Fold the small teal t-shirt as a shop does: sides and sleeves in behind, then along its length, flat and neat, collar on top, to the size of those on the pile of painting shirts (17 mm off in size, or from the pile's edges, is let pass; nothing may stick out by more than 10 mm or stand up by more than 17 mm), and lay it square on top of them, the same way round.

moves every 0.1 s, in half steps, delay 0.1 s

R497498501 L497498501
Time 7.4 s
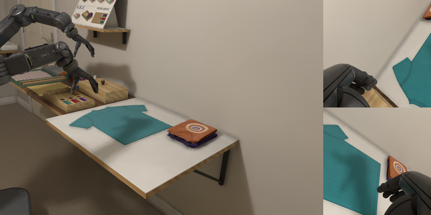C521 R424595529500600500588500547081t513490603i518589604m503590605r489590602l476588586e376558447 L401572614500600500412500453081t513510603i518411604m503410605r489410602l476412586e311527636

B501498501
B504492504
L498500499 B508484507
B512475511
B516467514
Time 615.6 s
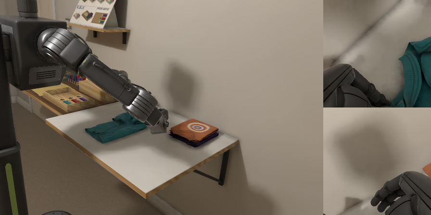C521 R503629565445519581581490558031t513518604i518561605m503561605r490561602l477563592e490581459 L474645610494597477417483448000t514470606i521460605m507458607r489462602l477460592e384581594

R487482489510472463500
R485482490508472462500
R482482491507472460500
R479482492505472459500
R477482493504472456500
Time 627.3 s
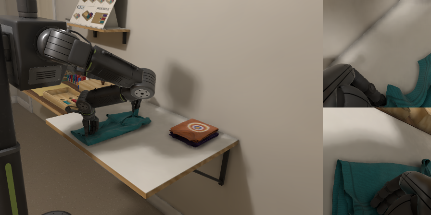C521 R425650534500599483498517599025t513520604i518559605m503558605r490559602l477561592e490572493 L474647611494597477417483448000t514470606i521460605m507458607r489462602l477460592e385581593

Rm501501500
Ri500500501
Ri500499501
hold
hold
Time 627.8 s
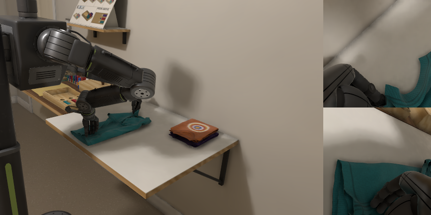C521 R425649534500599483498517599026t513520604i517558606m504558605r490559602l477561592e490572493 L474649612494597477417483448000t514470606i521460605m507458607r489462602l477460592e387581592

hold
Ri501500500 Lt501475490i496509496m497508495r500498501l499498500
Lt500490495i497499499m496497497r499489502l496490501
Lt499508498i498484501m497484498r499482501l498479501
Lt500514498i499478501m499480499r500477501l501480500
Lt500517500i499480499m500483500r501485499l502488499
Lt500510500i499489499m500492500l501494499
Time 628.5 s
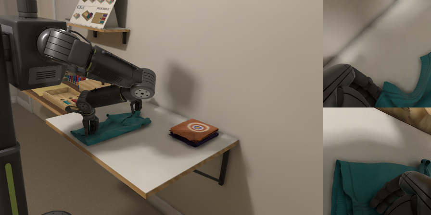C521 R425649534500599483498517599025t513520604i518558605m504558605r490559602l477561592e490572493 L474649612494597477417483448023t513478604i519443606m503442605r489441604l476440593e387581592

Lt500503500i499497499l501497499
hold
hold
Ri500501500
hold
Ri499501500
hold
hold
Rm499500500
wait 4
Ri501501500
hold
hold
R499496497m501500501 L498494499
R499484497 L500484500
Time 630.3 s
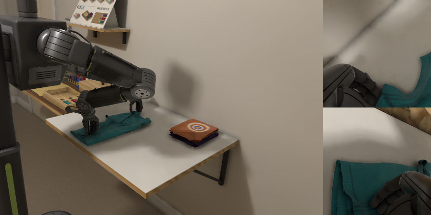C521 R425650534500599483498517598025t513520604i518558605m503558605r490559602l477561592e490572493 L474649612494597477417483448034t513484604i518438605m503437605r490437602l477436592e387581592

R501470498i500500501 L500472500
R501458498 L500464500
R503452499m500500499e513466505 L498460499
R504448500e515462506 L498456499
R511446500 L494452498
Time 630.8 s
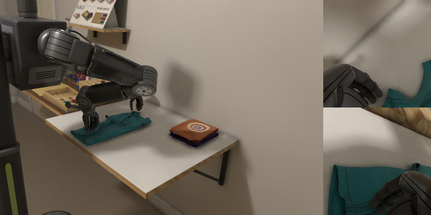C521 R426643534500599483498517598026t513520604i518558606m504558605r490559602l477561592e492569493 L475643612494597478417483448034t513484604i518438605m503437605r490437602l477436592e386580594

R518446503500502500500i500500499 L490450498
R526448504500504500500 L484450496500502500500
R535452505500506500500 L479452492500506500500
R544456508500506500500 L471454491498508499500
R552460509500508500500 L466456487497510501500
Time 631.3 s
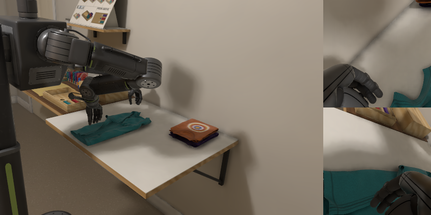C521 R430633535500599483500517599026t513520604i518558605m504558605r490559602l477561592e495561491 L473634611494597478416483449034t513484604i518438605m503437605r490437602l477436592e382578598

R560464512500510500500e521446467 L461458485497510501500
R567468515500512500500 L453460482497512501500
R575472517501514498500 L449464481500512500500
R578476519501514498500 L445466477500512500500
R580478521501516498500 L443470474500512500500
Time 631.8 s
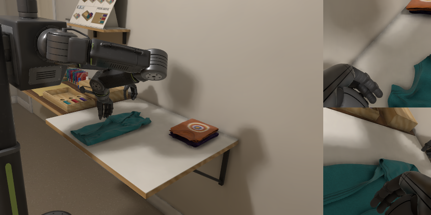C521 R443627538498599483507517598026t513520604i518558605m504558605r490559602l477561592e500551484 L465626608493597478412483455034t513484604i518438605m503437605r490437602l477436592e373576602

R580480521500516500500 L444474473501512503500e450488520
R579480523500516500500 L445476471503512503500
R576482524500516500500 L447478469505510504500
R572482525500514500500e504470482 L448482468505508504500
R567482525501514498500e502474490 L451484466507506505500
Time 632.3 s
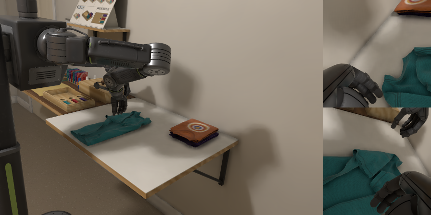C521 R458623542496598483517517597026t513520604i518558605m504558605r490559602l477561592e502545476 L454622603490598481409483461034t513484604i518438605m503437605r490437602l477436592e362575606

R561484525501514498500e501476496 L452486469507506505500
R559484524501514498500 L456488469509504505500
R555486523500512500500 L458490469509504505500
R551484523500512500500 L460490470509502504500
R545486521500512500500 L464492471509502504500
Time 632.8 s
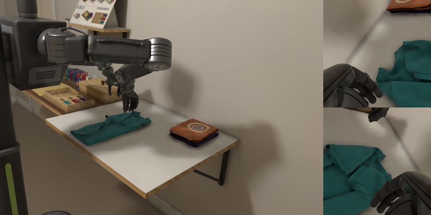C521 R470621547495598483526517595026t513520604i518558605m504558605r490559602l477561592e502540474 L445619598487598487409483463034t513484604i518438605m503437605r490437602l477436592e355574608

R542486520501510498500 L466492472509502504500e485488507
R538488519501510498500 L469492475507502505500e490482509
R534488517500508500500 L474492477507502505500e494478511
R525490514500506500500 L479496481e495484507
R516494508 Le499490504
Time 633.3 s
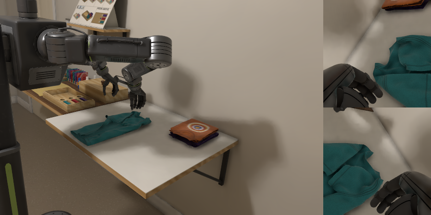C521 R478618551494598484532518593026t513520604i518558605m504558605r490559602l477561592e502538475 L439618593485599492409483463034t513484604i518438605m503437605r490437602l477436592e352572609

L492498493502500501500
hold
hold
hold
R495504502t500501500i500499500m499499500l500499500 L498500499
R489508507503502499500t500505499 L496502500e500490504
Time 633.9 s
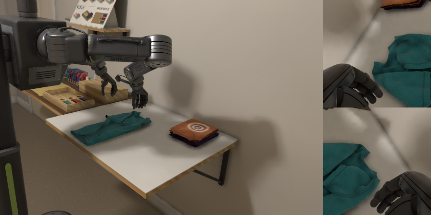C521 R480618552494598484533518593026t513520604i518558605m504558605r490559602l477561592e502538475 L438618592484598494409483463034t513484604i518438605m503437605r490437602l477436592e351570609

R485514511t500501500 Le502484507
R481518516503502499500 L494502500
R478520518503502499500 L494502500
R478522519503502497500 L494504500
R475524521505504498500t500499500 L493504502
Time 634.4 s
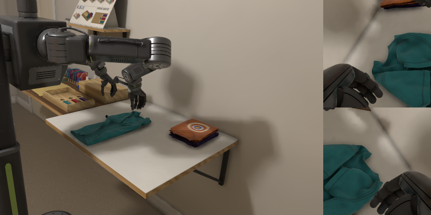C521 R477621555494599485534516593023t513522604i518557605m503557605r490559602l477560592e502540478 L438618592484598494409483463034t513484604i518438605m503437605r490437602l477436592e351569610

R474526522 L493506502
R472528524504504500500 L491506501
R471530525505504498500 L491506501
R471532525505506498500e487528540 L491504501
R471534525505506498500 L491504501
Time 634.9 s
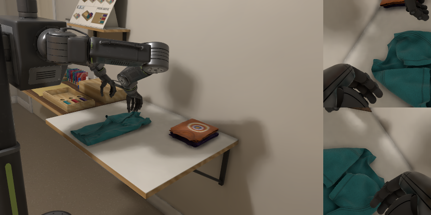C521 R473626559495599487537514592024t512521604i518557605m503557605r490559602l477560592e500546484 L436620593484598494409483463034t513484604i518438605m503437605r490437602l477436592e350569610

R471536525505508498500 L492506499
R472536524505508498500 L492506499
R473536522507508498500 L492506499
R475536521508508497500 L493504502
R478538519508508497500 L493504502
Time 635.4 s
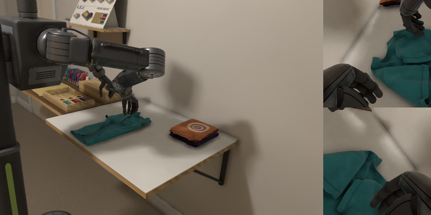C521 R467633565496599491541510590024t512521604i518557605m503557605r490559602l477560592e497552491 L435621593484598494409483463034t513484604i518438605m503437605r490437602l477436592e348569610

R479538516508508497500 L493504502
R482538513508506497500 L492506499
R486536510508506497500 L492506499
R492534505508504497500e488526510
R493532502508502497500e488524508 L494504500
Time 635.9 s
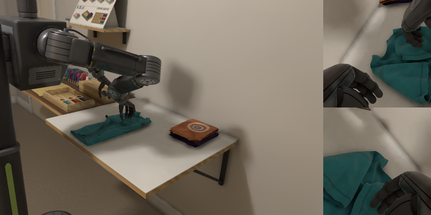C521 R464640568498600495546505589024t512521604i518557605m503557605r490559602l477560592e494560495 L434622594484598493409483463034t513484604i518438605m503437605r490437602l477436592e347569610

R496530500e490522505
R496526499506500496500 L496502500
R496520499
R499516497
R499516497
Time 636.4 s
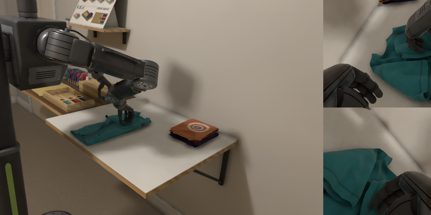C521 R463646569500600499547501588024t512521604i518557605m503557605r490559602l477560592e492564496 L433623594484598493409483463034t513484604i518438605m503437605r490437602l477436592e346569610

R501514498
R499514497
R499512497
hold
R500504500
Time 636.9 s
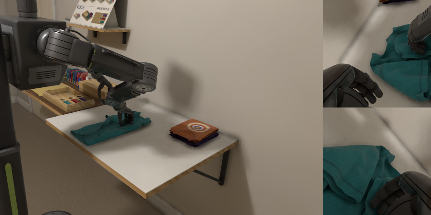C521 R463649569500600500547500588024t512521604i518557605m503557605r490559602l477560592e491567496 L433623594484598493409483463034t513484604i518438605m503437605r490437602l477436592e346569610

hold
L499500497
R499500497
hold
Rt500502500i500499500m500498500r500497500l500497500
Rt500505500i500497500m500496500r500495500l500495500
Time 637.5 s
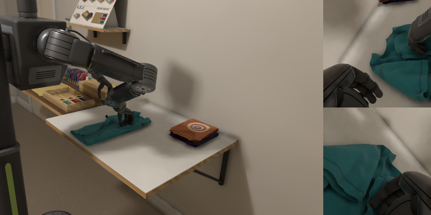C521 R463650569500600500547500588024t512521604i518557605m503557605r490559602l477560592e491567496 L433623594484598493409483463034t513484604i518438605m503437605r490437602l477436592e346569610

Rm500496500r500495500l500495500
Rt500504500i500496500m500496500r500494500l500494500
Rt500504500i500496500m500496500r500494500l500494500
Rt500504500m500496500r500494500l500494500
Rt500504500i500496500m500495500r500494500l500494500
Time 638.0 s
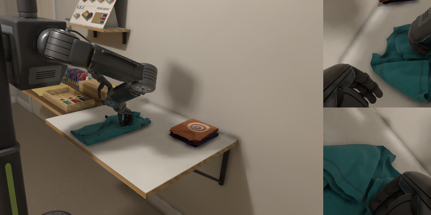C521 R463650569500600500547500588012t513527604i518552605m503551605r490550602l476551592e491567496 L433623594484598493409483463034t513484604i518438605m503437605r490437602l477436592e346569610

Rt500504500i500496500m500495500r500494500l501494500
Rt500504500i500496500m500495500r500494500l501494500
Rt500504500i500496500m500495500r500494500l500494499
Rt500505500i500496500m500495500r500495499
Rt500505500i500495500m501495500
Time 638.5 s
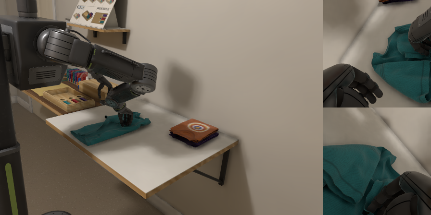C521 R463650569500600500547500588000t513533605i518547605m503544605r489541603l477541592e491567496 L433623594484598493409483463034t513484604i518438605m503437605r490437602l477436592e346569610

Rt500505500i500495500m501495500
Rt500507499i500494499m500495499
Rt500506499i499493498
Rt500510497i499495498
Rt501516494i499492497m501495497
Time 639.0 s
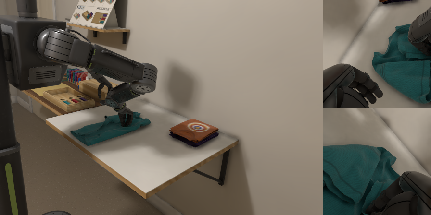C521 R463650569500600500547500588000t513533606i518543606m502541606r490538602l476540591e491567496 L433623594484598493409483463034t513484604i518438605m503437605r490437602l477436592e346569610

Rt502522492i499490496m501494497
hold
hold
Ri498490496m502493497
hold
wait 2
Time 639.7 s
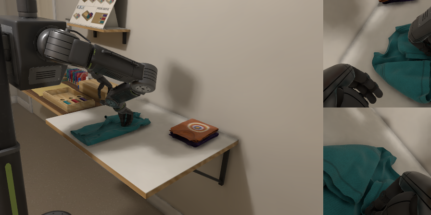C521 R463650569500600500547500588000t513534606i520542605m504541606r490538602l476540591e491567496 L433623594484598493409483463034t513484604i518438605m503437605r490437602l477436592e346569610

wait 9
R498496499
R498494499
R498490499
R497486501
R497484501
R497482503
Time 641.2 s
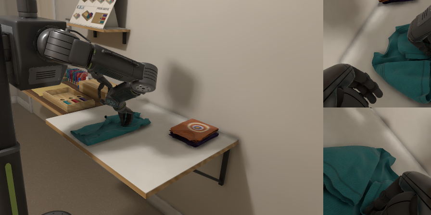C521 R463649569500600500547500588000t513534606i520542605m504541607r490538602l476540591e491567496 L433623594484598493409483463034t513484604i518438605m503437605r490437602l477436592e346569610

R496484505
R493484508500502500500
R490486509
R487488512500504500500e493496519
R487492512500506500500e492496521
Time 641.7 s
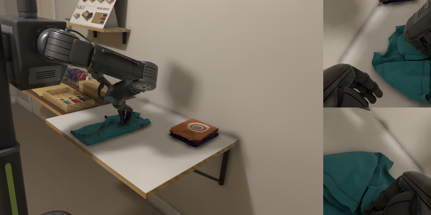C521 R462646571500600500547500588000t513534606i520542606m504541607r490538602l476540591e491565497 L433623594484598493409483463034t513484604i518438605m503437605r490437602l477436592e346569610

R486496514 Le503494503
R489502513500506500500
R489504511500506500500
R490506509
R491508507502504501500
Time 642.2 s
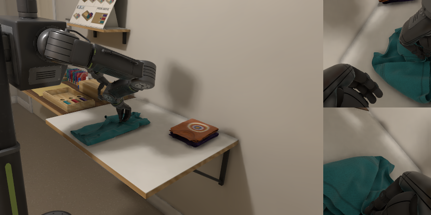C521 R460646573500600500550500586000t513534606i520542606m504541607r490538602l476540591e490566500 L433623594484598493409483463034t513484604i518438605m503437605r490437602l477436592e346569610

R493508506502504501500
R494506504
hold
R497502501500502500500
R498500499
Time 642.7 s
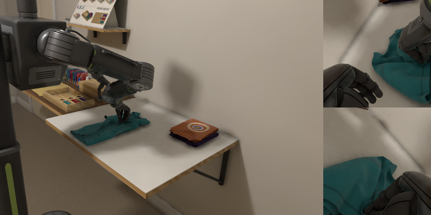C521 R458647575500600500552500585000t513534606i520542606m504541607r490538602l476540591e488567502 L433623594484598493409483463034t513484604i518438605m503437605r490437602l477436592e346568610

hold
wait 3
R501498496
hold
hold
hold
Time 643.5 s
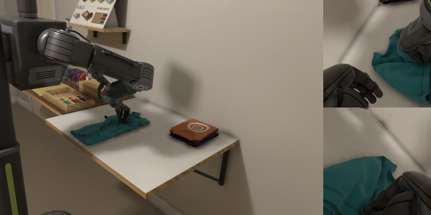C521 R458647575500600500553500585000t513534606i520542606m504541607r490538602l476540591e488567502 L433623594484598493409483463034t513484604i518438605m503437605r490437602l477436592e346568610

hold
R501496498
R501492498
R501486498
R501484498
R501482498
R501480498
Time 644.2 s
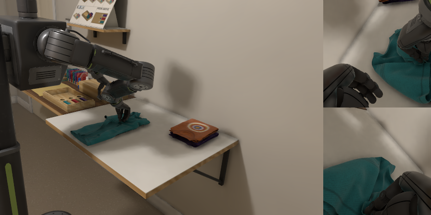C521 R459646575500600500553500585000t513534606i520542606m504541607r490538602l476540591e488567501 L433623594484598493409483463034t513484604i518438605m503437605r490437602l477436592e346568610

R499480497500498500500
R498480499500496500500
R497482503500494500500
R495484507500492500500
R492490510500488500500
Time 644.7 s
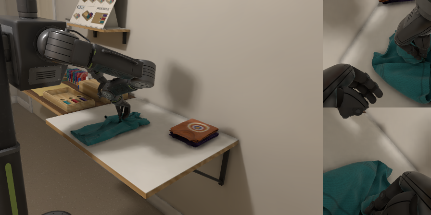C521 R459642575500600500552500586000t513534606i520542606m504541607r490538602l476540591e489565501 L433623594484598493409483463034t513484604i518438605m503437605r490437602l477436592e346568610

R489494511500486500500
R489500511500486500500e494492515
R489502511500488500500
R492508510500490500500
R493510506500492500500
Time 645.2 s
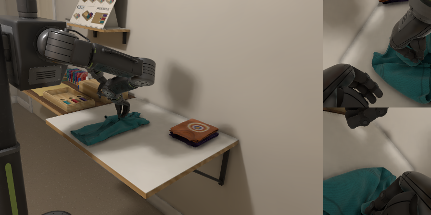C521 R457641577500600500544500590000t513534606i520542606m504541607r490538602l476540591e489563503 L433623594484598493409483463034t513484604i518438605m503437605r490437602l477436592e346568610

R497514503
R497516501
R500518500502498501500
R499516497
R501516498
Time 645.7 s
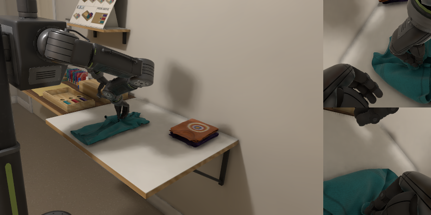C521 R456644579500600500541500591000t513534606i520542606m504541607r490538602l476540591e488564504 L433623594484598493409483463034t513484604i518438605m503437605r490437602l477436592e346568610

R501512496
R501508498
hold
hold
hold
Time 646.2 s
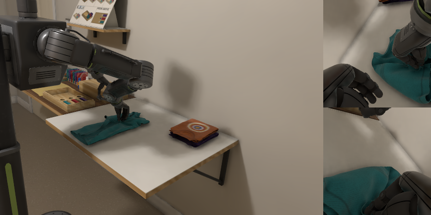C521 R457647579499600500541500591000t513534606i520542606m504541607r490538602l476540591e487566504 L433623594484598493409483463034t513484604i518438605m503437605r490437602l477436592e346568610

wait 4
R499500497
R500502496t501513496i498496499m499499498r499505501l499504501
R500504496t500498499i499506500m499510499r500510501l499511501
R501506496t500487499i498515500m500516499r499518501l500518501
Rt500484498i499515499r500512500l501515500
Rt500487499i499512499m500510500r501508499l501508499
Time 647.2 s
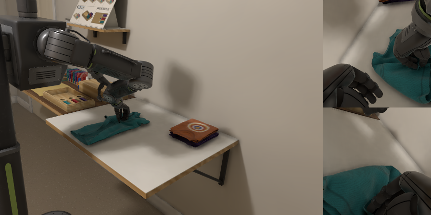C521 R457647578499600500541500591011t513528605i518552606m503552605r489552603l476554593e487567503 L433623594484598493409483463034t513484604i518438605m503437605r490437602l477436592e346568610

Rt500494500i499504500r501505499l501504499 L496498499500502500500
Rm500502500 L494500500500504500500
L491500501501506498500
Rt500501500 L490502503501508498500
L489502502501510498500
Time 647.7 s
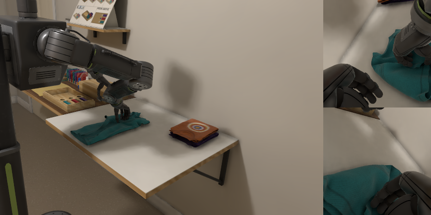C521 R457648578499600500541500591027t513519605i517558606m503559605r490559602l477561592e487567503 L432623594484599494408483465034t513484604i518438605m503437605r490437602l477436592e345568610

L489502502501510498500
L486504503501510498500
L486504503501510498500
R501494498 L486504503501512498500
R501488496498500499500 L483504504501512498500
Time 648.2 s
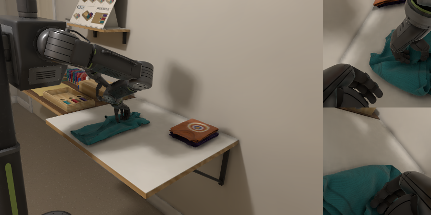C521 R457648578499600500541500591026t513520605i517558606m503559605r490559602l477561592e487567503 L430624595485599495406484471034t513484604i518438605m503437605r490437602l477436592e342567610

R503482497 L483504504500514496500
R503478497 L483504504500514496500
R503474497497498501500 L483504504500514496500
R503472497e510472502 L483504504501514498500
R501470496497500501500 L483504504501512498500
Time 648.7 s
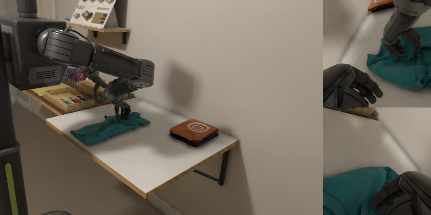C521 R457644578499600499540501591026t513520605i517558606m503559605r490559602l477561592e488565503 L427625597487599497403487480034t513484604i518438605m503437605r490437602l477436592e338566610

R498470495497500501500 L483504504501512498500
R493472495 L483504504501514496500
R489472496496500500500 L483504504501514496500
R482474497495502502500 L483504504501514498500
R477474500495502502500 L483504504501512498500
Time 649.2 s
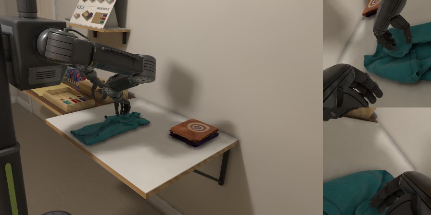C521 R456639578499600497540503591026t513520605i517558606m503559605r490559602l477561592e490560503 L424626598489599498401488489034t513484604i518438605m503437605r490437602l477436592e334565610

R472478500 L483504504501512498500
R470482501497502501500 L483504504501512498500
R467488503497504501500 L486502503501512498500
R466492504497504501500 L486502503501510498500
R468498505497504501500 L488502504501510498500
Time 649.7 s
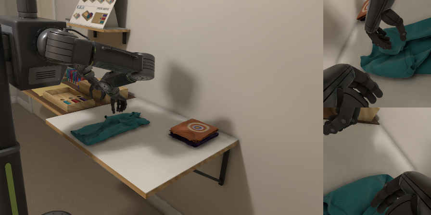C521 R451635578498600494542506590026t513520605i517558606m503559605r490559602l477561592e488559506 L421627599490599499401490497034t513484604i518438605m503437605r490437602l477436592e330563609

R472502507499504502500 L489502502501510498500
R474506507500504500500 L491502501501508498500
R478510507502504501500 L491502501501508498500
R481512506503504499500e482510519
R485514507503504499500
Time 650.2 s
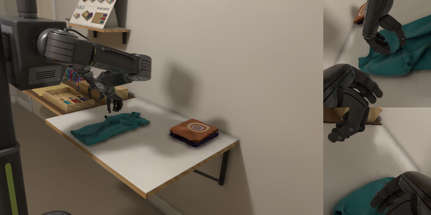C521 R446636580497600494544507589026t513520605i517558606m503559605r490559602l477561592e485561510 L419628600491600500400491503034t513484604i518438605m503437605r490437602l477436592e328562609

R487512506503504499500
R489512507
hold
hold
hold
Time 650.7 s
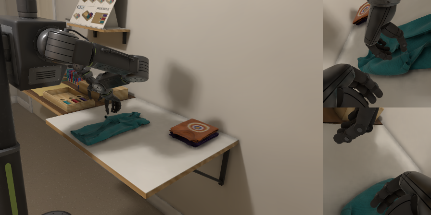C521 R443639581497600495546506588026t513520605i517558606m503559605r490559602l477561592e483563512 L418628600491600500400491503034t513484604i518438605m503437605r490437602l477436592e328562609

hold
hold
hold
L501498496
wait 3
R497502497501502498500
R494506498503502499500
R490510498
R488512498505500498500
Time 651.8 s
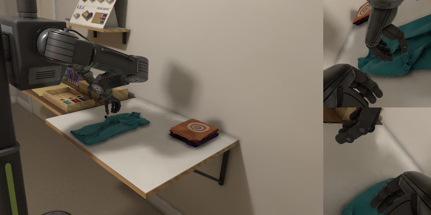C521 R443639581498600495547505588026t513520605i517558606m503559605r490559602l477561592e482563513 L419628600491600500400491503034t513484604i518438605m503437605r490437602l477436592e328562609

R486516497
R488518498
R490520498503500497500
R493520497
R496520499505500498500
